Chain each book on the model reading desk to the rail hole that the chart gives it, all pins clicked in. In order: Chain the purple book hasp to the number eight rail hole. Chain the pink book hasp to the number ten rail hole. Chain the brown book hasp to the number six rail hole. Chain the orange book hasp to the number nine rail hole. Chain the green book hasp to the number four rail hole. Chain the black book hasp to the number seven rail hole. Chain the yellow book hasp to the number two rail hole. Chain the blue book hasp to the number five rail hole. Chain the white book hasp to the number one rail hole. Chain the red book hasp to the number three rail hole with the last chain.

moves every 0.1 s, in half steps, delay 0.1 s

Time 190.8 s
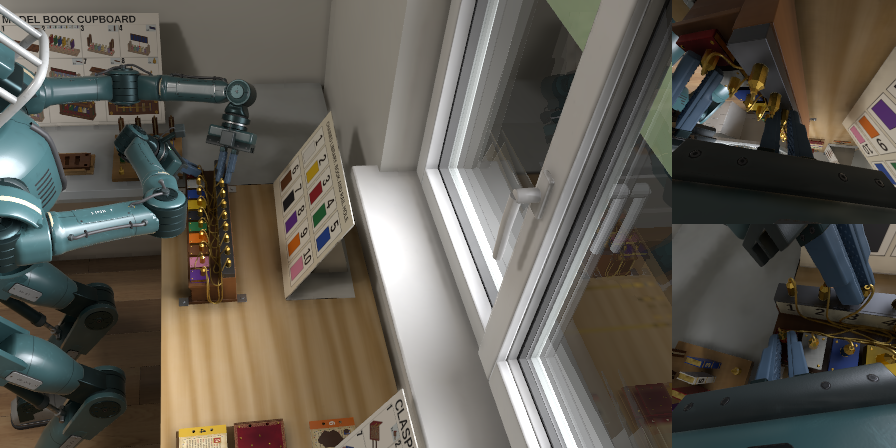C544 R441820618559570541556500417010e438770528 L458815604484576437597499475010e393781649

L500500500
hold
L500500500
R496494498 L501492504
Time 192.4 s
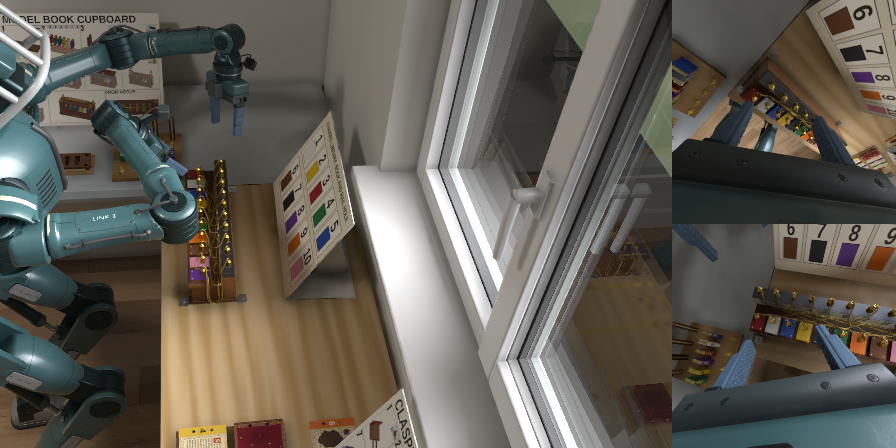C544 R433791591551578535557500418083e447756510 L458787624500598479564483425081e391758657

R505470412491502511518e510458418 L499468541532544466520
R502470415491500511500e503456422 L498468540530542468500
R500470422492500510500 L497468535529540469500
R502478439494500508500 L500476527521530476500
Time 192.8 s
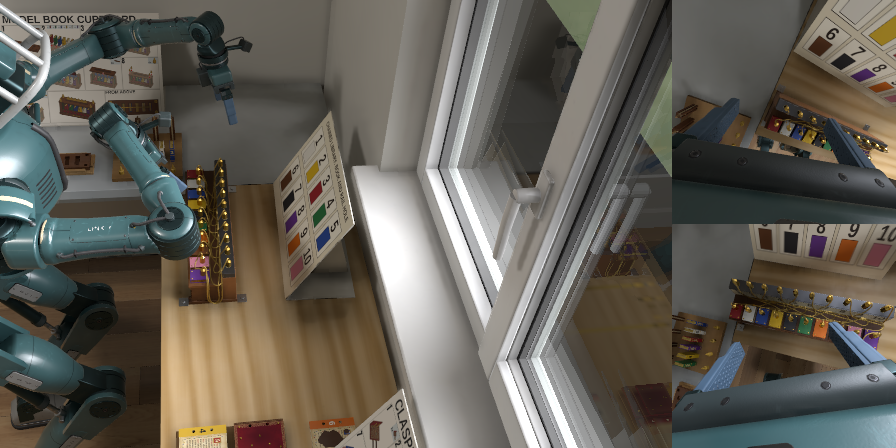C544 R433784572545584531556500417110e449750494 L458781632521598498533491406110e384755663

R502486460495500507500 L500484518512520484500
R502494482 L500494508506510492500
hold
hold
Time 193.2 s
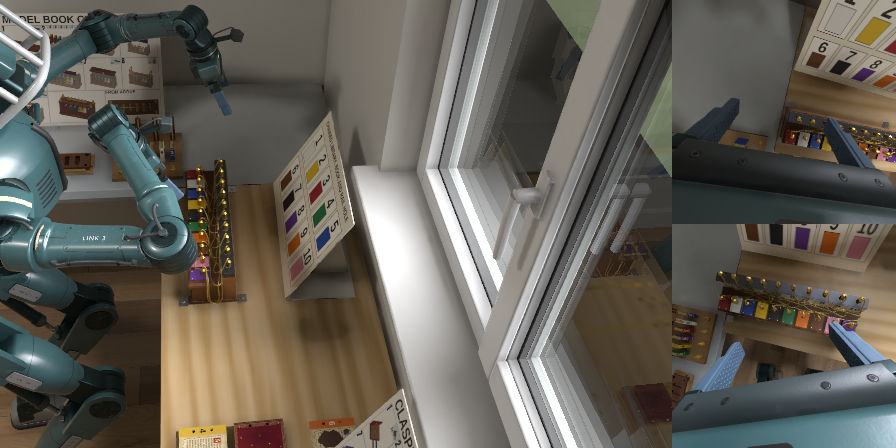C544 R434781563541587529557500418110e449748485 L457777637534594505516499401110e378755666

hold
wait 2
L501500499
hold
hold
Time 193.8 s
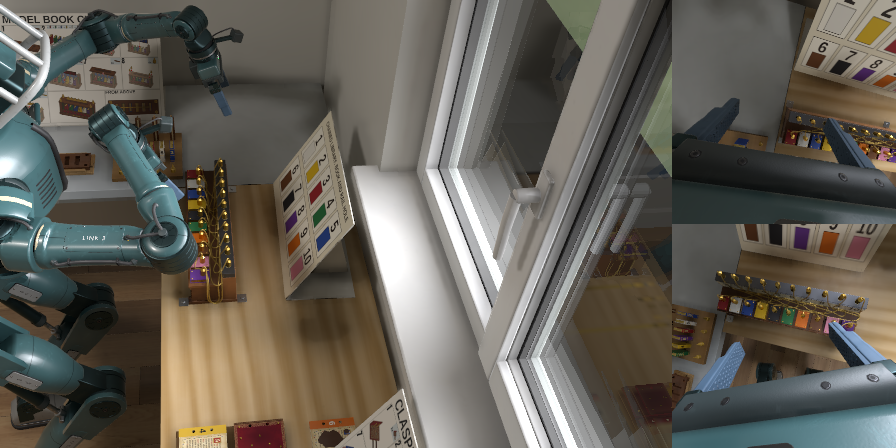C544 R434781563541587528557500418110e449748485 L458777636534594505516499401110e378755666

hold
hold
hold
hold
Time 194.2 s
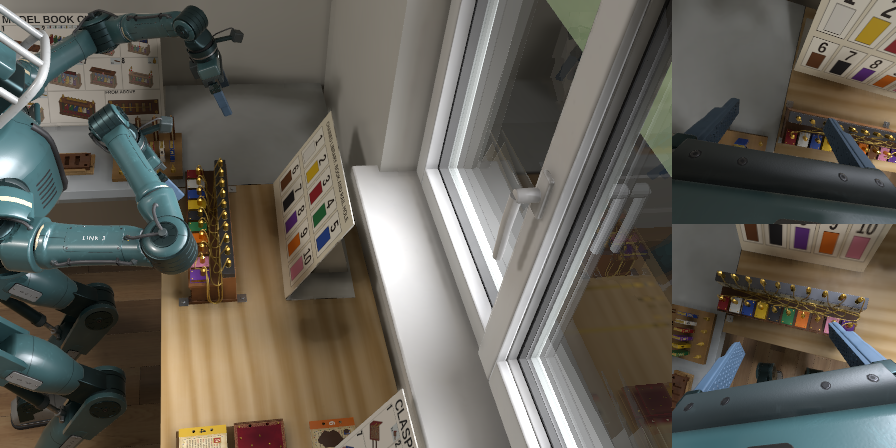C544 R434781563541587528557500418110e449748485 L458777636534594505516499401110e379755666

hold
hold
hold
hold
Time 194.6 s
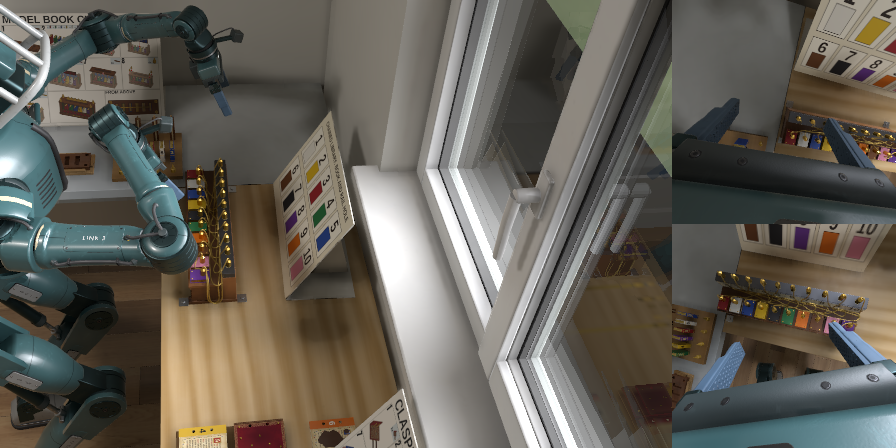C544 R434781563541587528557500418110e449748485 L458777636534594505516499401110e379755666

done
